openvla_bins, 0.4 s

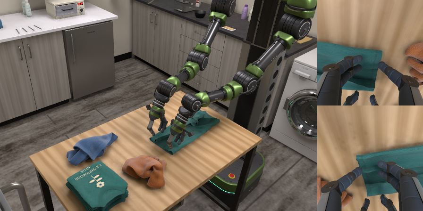R -7 134 1553, 3 87 49, 74 -35 57, 33, tips 0 -26 145, 12 24 147, -12 24 147. L 79 189 1484, -12 78 62, -67 39 -63, 34, tips 0 26 146, 12 -25 147, -12 -25 147. Base. Camera 1851, 5 -83 -56

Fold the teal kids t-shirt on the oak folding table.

127 137 131 128 128 128 67 128 128 128 128 128 128 128 128 128 127 134 132 128 128 128 68 128 128 128 128 128 128 128 128 128 128 128 128
